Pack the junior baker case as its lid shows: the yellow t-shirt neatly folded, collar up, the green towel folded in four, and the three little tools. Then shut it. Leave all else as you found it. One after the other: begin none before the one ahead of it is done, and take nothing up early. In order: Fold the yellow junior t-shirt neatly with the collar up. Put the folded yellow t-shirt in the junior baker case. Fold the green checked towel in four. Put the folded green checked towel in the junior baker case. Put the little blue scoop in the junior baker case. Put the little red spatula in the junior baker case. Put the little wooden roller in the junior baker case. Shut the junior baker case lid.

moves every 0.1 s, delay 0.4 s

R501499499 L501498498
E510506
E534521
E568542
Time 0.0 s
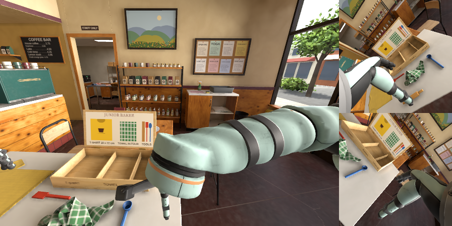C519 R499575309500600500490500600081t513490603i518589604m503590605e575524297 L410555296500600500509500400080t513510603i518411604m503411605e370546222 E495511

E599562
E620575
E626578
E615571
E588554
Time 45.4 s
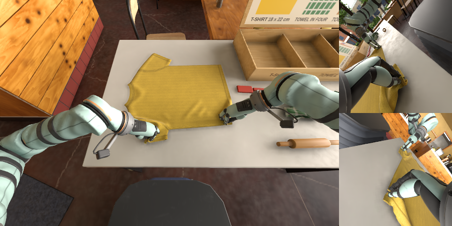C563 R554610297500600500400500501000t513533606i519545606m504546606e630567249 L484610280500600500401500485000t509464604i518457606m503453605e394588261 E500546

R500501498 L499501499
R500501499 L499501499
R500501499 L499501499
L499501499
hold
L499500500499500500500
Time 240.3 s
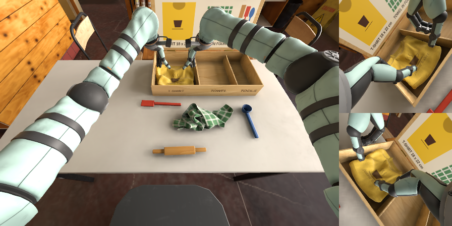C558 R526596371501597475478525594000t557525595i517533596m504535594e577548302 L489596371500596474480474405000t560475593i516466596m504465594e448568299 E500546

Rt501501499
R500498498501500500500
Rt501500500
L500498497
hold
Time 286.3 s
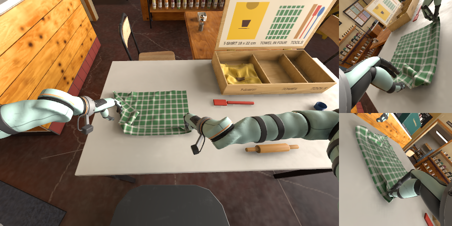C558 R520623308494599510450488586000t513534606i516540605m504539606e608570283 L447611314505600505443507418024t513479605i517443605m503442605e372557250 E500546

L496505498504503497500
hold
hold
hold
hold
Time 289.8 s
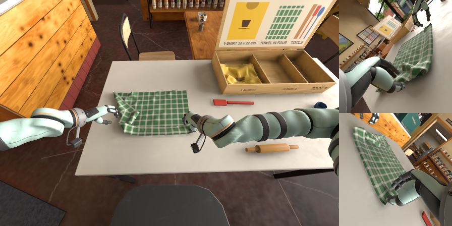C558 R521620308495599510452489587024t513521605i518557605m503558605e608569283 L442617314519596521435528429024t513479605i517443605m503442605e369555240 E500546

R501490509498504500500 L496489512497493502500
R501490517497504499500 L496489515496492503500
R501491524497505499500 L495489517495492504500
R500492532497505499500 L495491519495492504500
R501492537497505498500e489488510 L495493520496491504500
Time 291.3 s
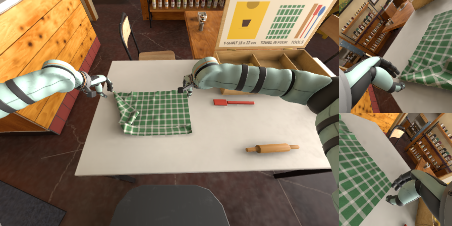C558 R520610345500600497480503598024t513521605i518557605m503558605e595557295 L432609343502600501473502404024t513479605i517443605m503442605e377559261 E500546

R500505514500503500500 L498502512499495501500
R500504512500503499500 L499502510499496501500
R500503510 L499501510499496501500
R500503508501502500500 L500501508499496501500
R501501504 L500500504
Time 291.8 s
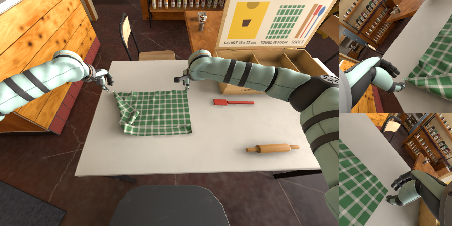C558 R520614357500600495489505599024t513521605i518557605m503558605e587560298 L430611353501600497486497401024t513479605i517443605m503442605e383562269 E500546

hold
hold
hold
R500502500 L501498499501503500500
R500505501501501500500 L501500499501506500500
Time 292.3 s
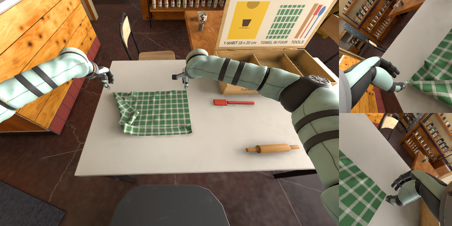C558 R520616362501600495493505600024t513521605i518557605m503558605e583561299 L429612357500600495492495400024t513479605i517443605m503442605e387563273 E500546

R501507501502502500500 L501503499501509500500
R501510501502502501500 L501506499502512499500
R501512501503502501500 L502511499503514499500
R501514500503503500500 L502516499503515499500
R501514499 L502520499502514500500
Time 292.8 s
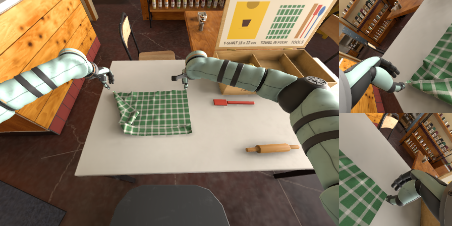C558 R519618363501600496494504600024t513521605i518557605m503558605e583562299 L429613357499600496486496401024t513479605i517443605m503442605e386564273 E500546

R500511499 L502520499501512500500
R501508499 L502518498501508500500
R501506498 L501515498501505500500
L501509498
hold
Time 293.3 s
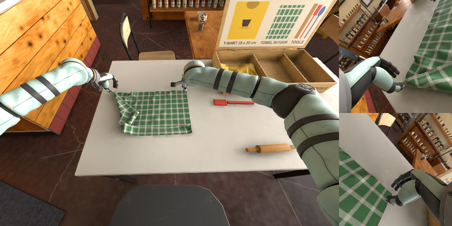C558 R519625363500600499497501600024t513521605i518557605m503558605e581567298 L430622357500600500461500408024t513479605i517443605m503442605e386569271 E500546

L501498499500500500500
hold
R501499499
R501500499 L500499499
R500501499 L500500499
R500501499 L501501498
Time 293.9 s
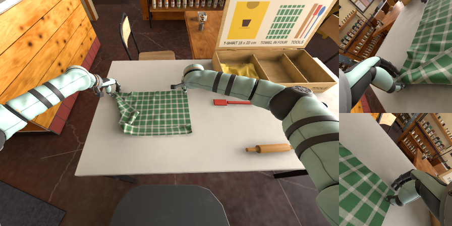C558 R520628363500600499497501600024t513521605i518557605m503558605e581569298 L431628357500600500454500411024t513479605i517443605m503442605e388573271 E500546

R501501499
R501502499 L501501499
Lt501501500
hold
hold
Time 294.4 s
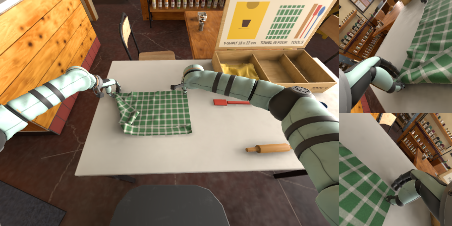C558 R519628364500600499497501600024t512521605i518557605m503558605e581569298 L430628357500600501454501411023t512478604i517443605m503442605e388573271 E500546

hold
Rt501499500
hold
Lt502501500
Li501499500
R501501499
Rt501502500i500498500m500497500 Lt501499500i500502500m500503500
Rt501504500i500496500m500495500 Lt501496500i500504500m500505500
Rt500504500i500496500m500495500
Rt500504500i500495500m500495500 Li500504500m500505500
Rt500504500i500495500m500495500 Lt500496500i500504500m500505500
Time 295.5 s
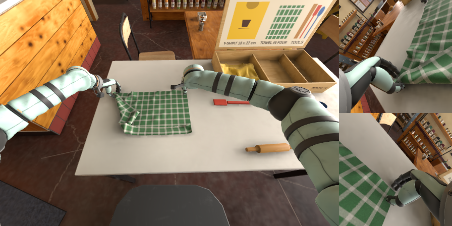C558 R519629364500600499497501600024t512521604i518557605m503558605e580569298 L430629357500600500454500411024t512479604i518443605m503443605e388573271 E500546

Ri500495500m500495500 Lt500496500i500504500m500505500
Rt500504500i500495500m500495500 Lt500495500i500504500m500505500
R501502500t500504500i500495500m500495500 Lt500495500i500504500m500505500
Rt500504500i500495500m500494500 Lt500494500i500504500m500505500
Rt500505500i500494500m500494500 L501500500t500494500i500505500m500505500
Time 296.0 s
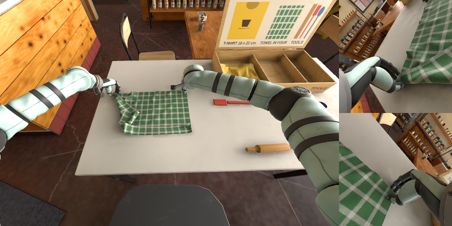C558 R519629364500600499497501600013t512525604i518551605m503550605e581569298 L430629357500600500454500411015t512477604i518448605m503450605e388573272 E500546

Rt500505500i500494499m500493499 Lt500493500i500505500m500506500
R501502499t500501500i500493498m500493499 L501501500t500492500i500505500m500506500
R501502499t501505499i499496499m500497499 Lt500491499i500505499
Rt501510497i499493498m501497498 Lt500490499i500505499
Rt502516495i498490496m501496497 L500501499t500490499i500503499
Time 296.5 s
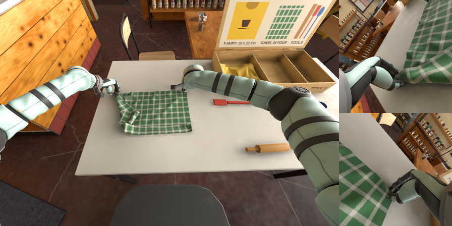C558 R519628364500600499497501600004t512528605i518545606m503543606e580569298 L430628357500600500454500411005t512473605i518454605m503457606e388573272 E500546

Rt502517495i499489496m501495497 Lt501488497i499504499m501504498
Lt501483494i498508497m501506497
L501500500t501478492i498513495m501507496
Rt502517494i497491496m500494497
Rm500493497 L500501499
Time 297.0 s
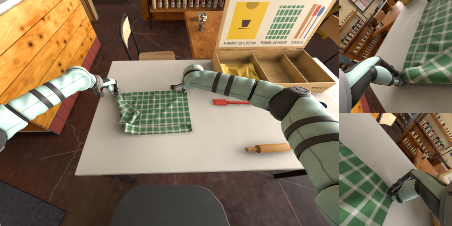C558 R519628364500600499497501600000t512529605i517542605m504540605e580569298 L430628357500600501454501411000t513470607i519458606m503460607e388573272 E500546

R502501499
hold
L501500499
R501502499
hold
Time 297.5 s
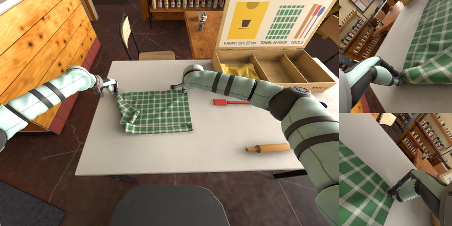C558 R519628364500600499497501600000t511531605i516534602m504541606e580569298 L430628357500600501454501411000t513468606i518459605m503460606e388573271 E500546

L500501499
hold
hold
Lt501479493
hold
L501500499
hold
R501501499
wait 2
R501498499 L501497499
R501494498500499500500 L501493499500499500500
R502488498501498500500i501496498 L501487498500498500500
R502483497501498500500 L501482497500498500500
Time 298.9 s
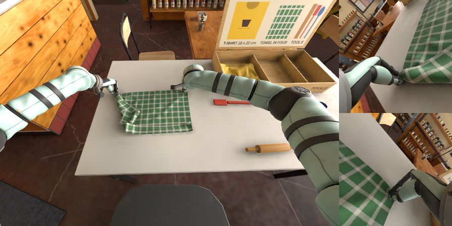C558 R519628364500600500497500600000t510530605i516534602m503540606e581569298 L431628357500600501454501411000t513467606i518458605m503460606e388573271 E500546

R502481496500498500500 L502481496500498500500
R502483497500498500500i499498499 L501483497499498500500
R502487498500498500500 L501486498499498500500
R501490498 L501489498
R500494498
